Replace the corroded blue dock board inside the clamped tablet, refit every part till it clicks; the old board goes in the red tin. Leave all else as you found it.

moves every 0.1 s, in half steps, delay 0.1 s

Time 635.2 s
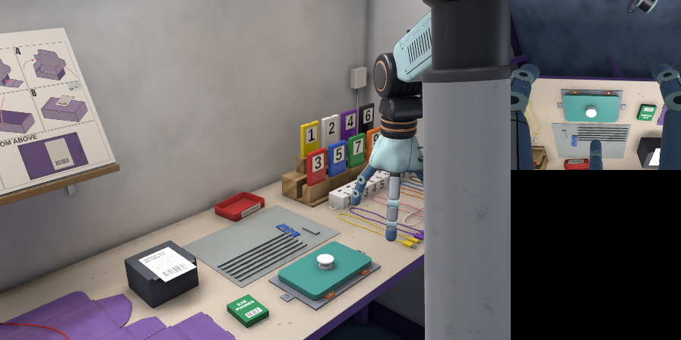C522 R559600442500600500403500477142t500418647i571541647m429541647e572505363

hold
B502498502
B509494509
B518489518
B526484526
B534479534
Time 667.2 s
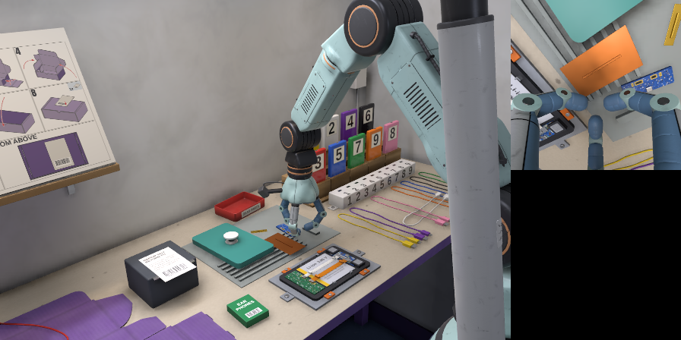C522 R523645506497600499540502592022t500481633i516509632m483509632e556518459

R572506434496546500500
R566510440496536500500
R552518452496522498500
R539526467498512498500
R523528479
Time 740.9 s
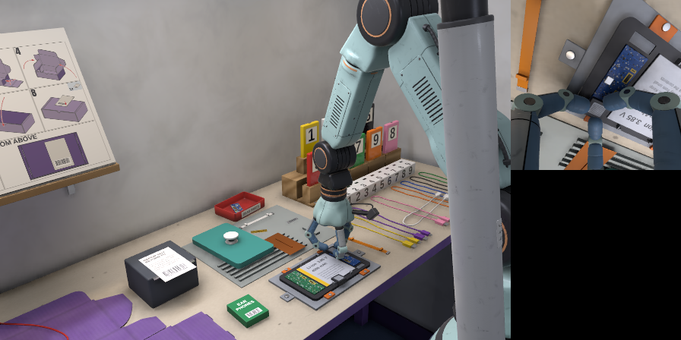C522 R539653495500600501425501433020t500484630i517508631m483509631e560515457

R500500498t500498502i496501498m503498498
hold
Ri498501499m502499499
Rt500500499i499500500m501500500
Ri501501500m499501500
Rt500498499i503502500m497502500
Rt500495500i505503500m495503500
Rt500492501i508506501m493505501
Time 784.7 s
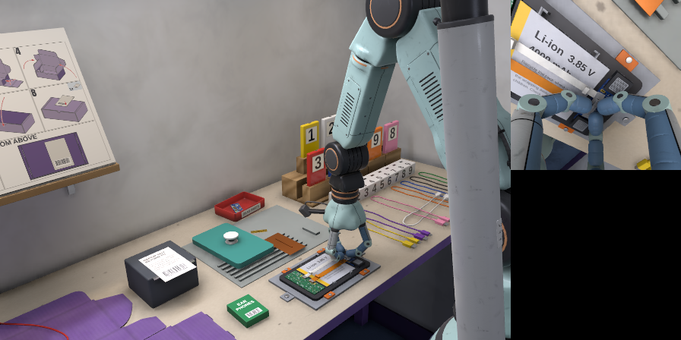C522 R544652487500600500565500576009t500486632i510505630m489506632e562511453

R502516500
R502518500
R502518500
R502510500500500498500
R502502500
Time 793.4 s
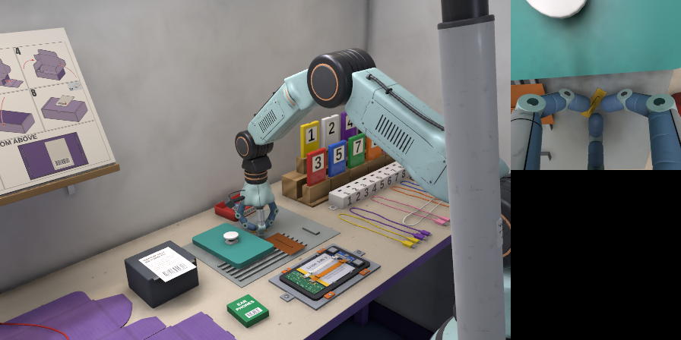C522 R495656529500600500485500599016t500484632i514508632m486508632e540544473

Rt500503499i496498498m504498498
hold
hold
R500498500i498498499
R500494500m502498499
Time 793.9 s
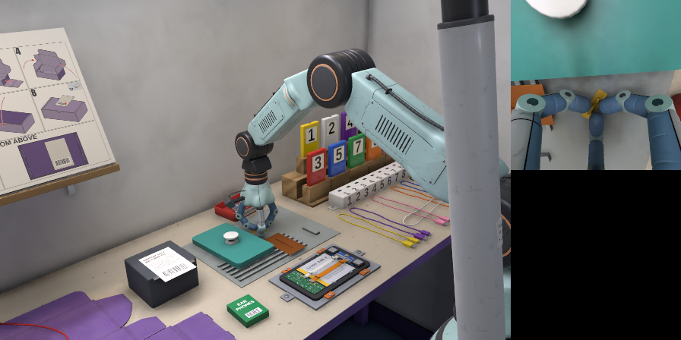C522 R495656528500600500485500599012t500485632i511507631m489507631e540544473

R500482500
R500470498500498502500t500502499i499499499
R507462482500492502500m501499499
R515456461500482500500
R524466437500460498500
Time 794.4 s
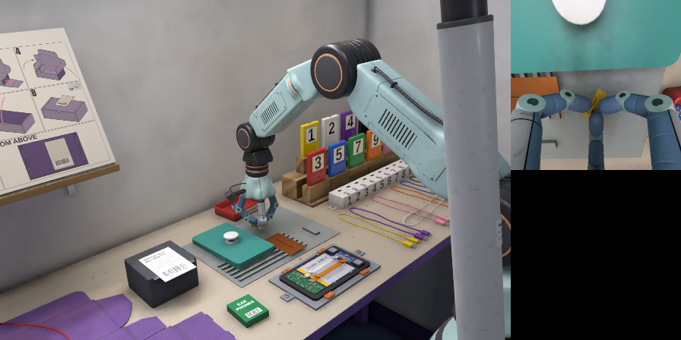C522 R496649526499600500480500598012t500485632i511507631m489507631e541539471

R531478421500438500500i499499500
R533490421500426500500
R530496427500422500500
R526500435498422498500t500501499
R524500441498422498500
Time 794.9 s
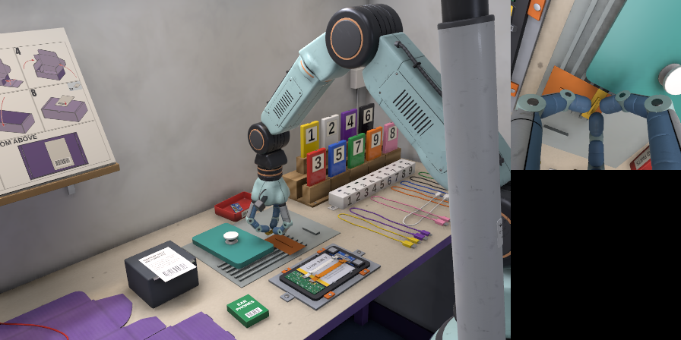C522 R504645506499600501427499568012t500485632i511507632m489507631e547524460

R522500443500422500500t500502499
R522500441500420500500
R524500441500422498500
R524500439498420498500
R526500437498422500500
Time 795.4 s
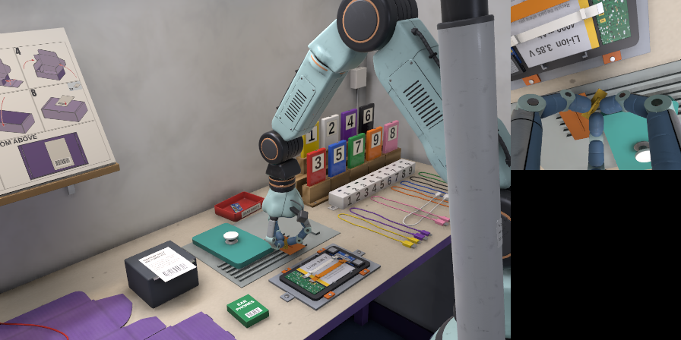C522 R511645490500600501400500500012t500485632i511507632m489507631e550516452

R528502433500422500500
R530504427500428500500
R529508425500438498500
R526514437500458498500
R518520451498476500500
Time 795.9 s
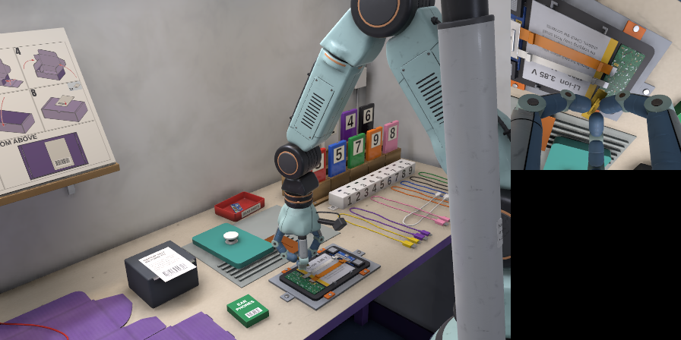C522 R519646471500600501420500440012t500485632i511507632m489507631e554510444

R511522470498488500500
R506518488
R502510496
hold
R500500500
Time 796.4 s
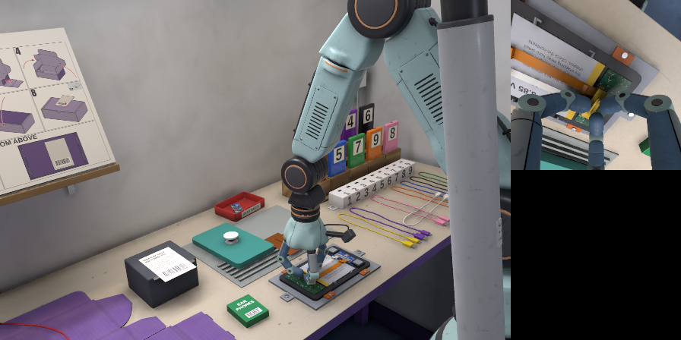C522 R521650466500600500425500434012t500485632i511507632m489507631e553510443

hold
R500502500
R500506502
R500508502
R500508502
R500508500
R500512500
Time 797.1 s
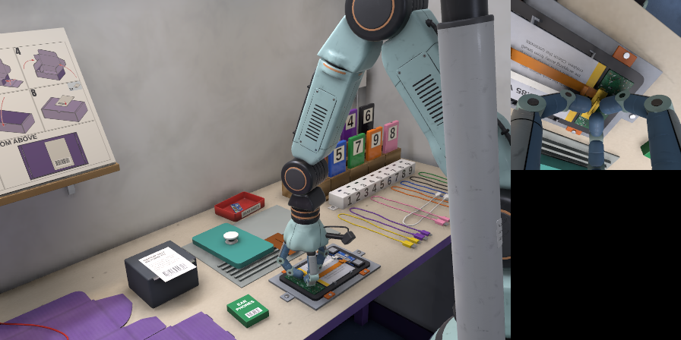C522 R521652466500600500425500434011t500485632i511507632m489507631e552511444

R500516500
R498516500
R498516500
R498508500
R498500500
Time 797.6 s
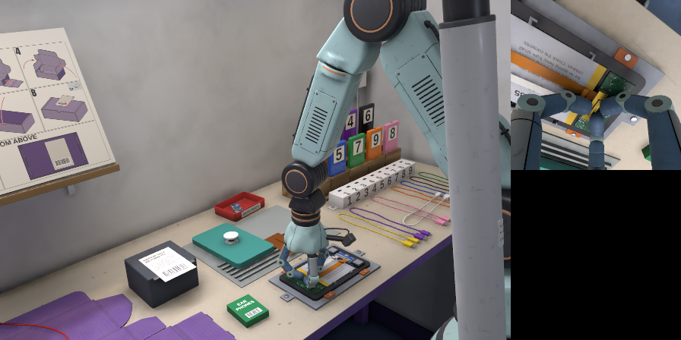C522 R521653466500600501425500434011t500486629i511508631m489508631e551512444

R498500500
hold
hold
Rt500500501i500499500m500499500
Rt500497501i503501501m497501501
Rt500494501i507503501m494503501
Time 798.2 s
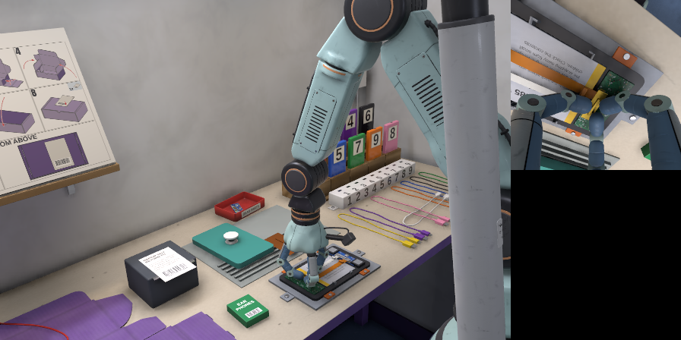C522 R521652466500600500425500434011t500486631i511507631m489507631e551511444

Rt500493501i508503501m492503501
R500500502t500492502m494503501
R500500502t500493503
Rt500493503
hold
Rt500494504
R498500502t500494504
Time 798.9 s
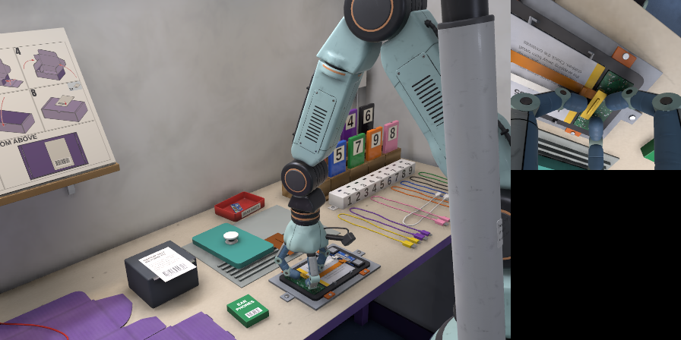C522 R521652466500600500425500434026t500480631i519510632m481511632e551511444

R498496502t500494504
R500490502t500495504
R506492506502498498500
R516498511508498492500
R518504513508500490500t500501500
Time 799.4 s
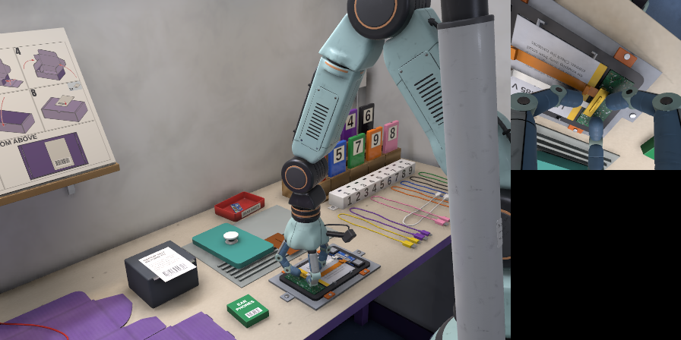C522 R522651467501600502426502433030t500474635i519510632m481511632e552510443

R510512508t500503498
R502516502t500504497
R500520500
R502516500t500502499
R502506500i499501503m500500503
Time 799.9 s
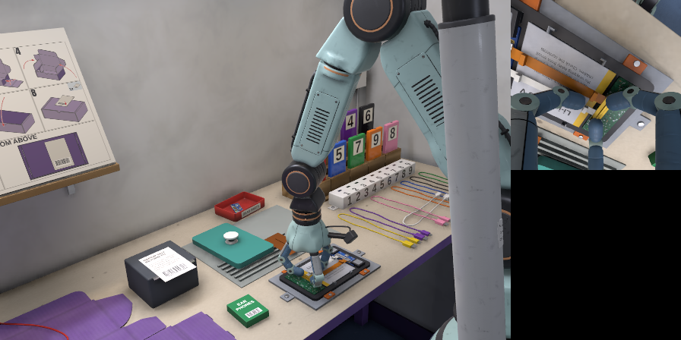C522 R523652468504600504426506434028t500478633i520510630m481511630e551511444

R502496502
R502490502i499501503m501500503
R496486496498500502500i499500502m501499502
R486484486494500508500m501500500
R484488487492500510500i499499499m500500499
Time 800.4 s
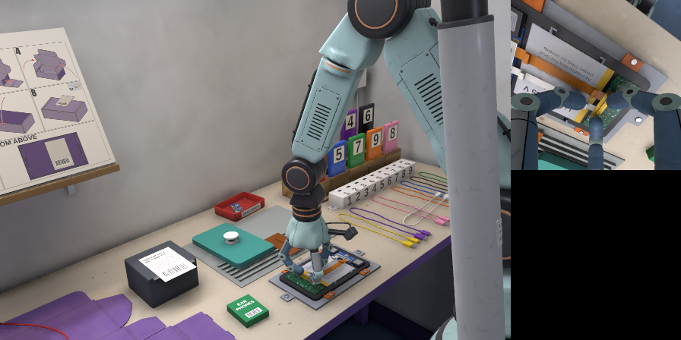C522 R523650467503600503425504433027t500478633i519511634m482511634e553510443

R490494492i500500499
hold
R500500500
hold
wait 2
R502502498
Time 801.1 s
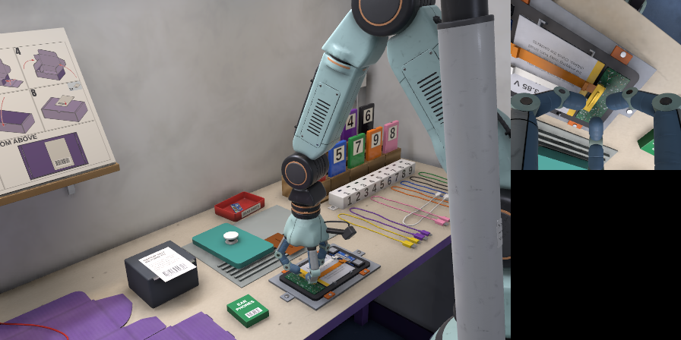C522 R521649466500600500425500433027t500478633i518511633m481511633e554509442

hold
hold
hold
R496492514t500505500i495497500m504497500
R491486530
R488486550m504497500
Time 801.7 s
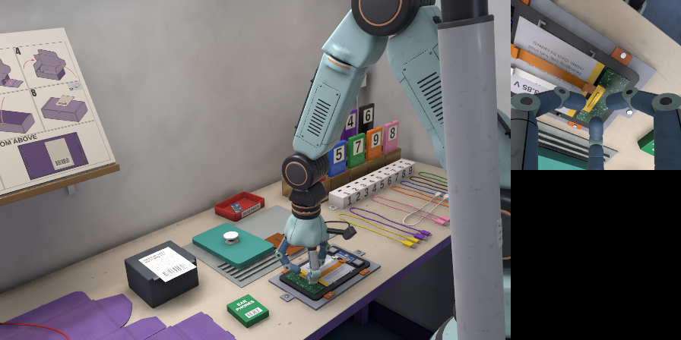C522 R521648467500600500425500433026t500479633i518511633m482511633e554509442

R482490569t500500499i498498498m502499499
R477494591t500504497i493495495m507496495
R473498601500498500500t500501499i496498498m504498498
R473502601t500506497i491495495m509495495
R475504595t500500502i503502503m498501503
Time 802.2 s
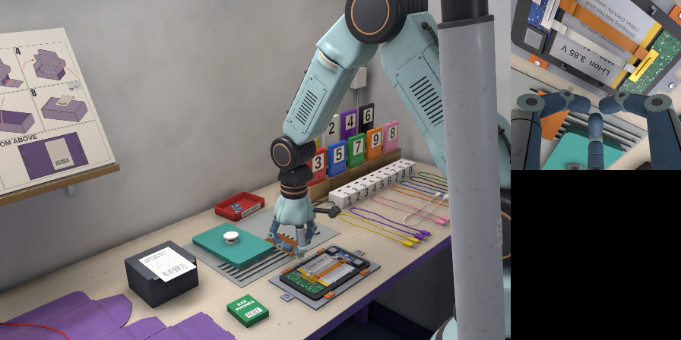C522 R515646487500600500426500433010t500485631i510506630m489506630e552514450

R481508581i504502503m497502503
R484512565502500502500
R489516540
R493518524
R496512510
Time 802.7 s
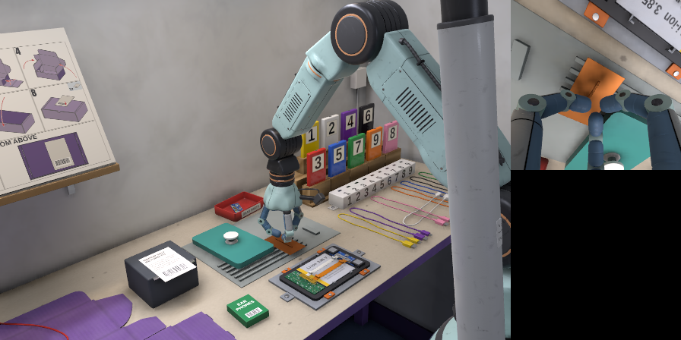C522 R510648506499600500426499433013t500485632i512507633m488507632e549523460

hold
hold
hold
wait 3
R498500500
hold
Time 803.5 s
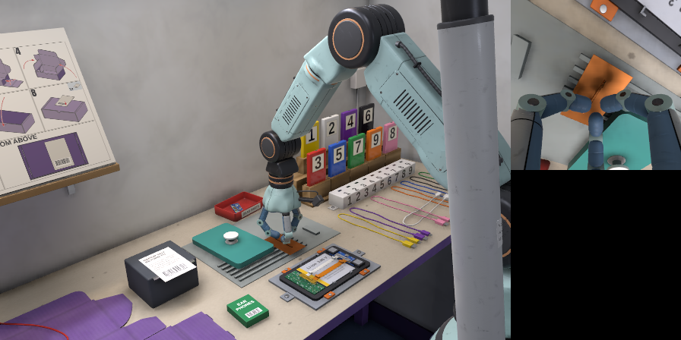C522 R510650507499600500426499433013t500485632i513507633m487507633e548524461

hold
hold
R500508500
R500518500
R500520500
R500514500498500498500
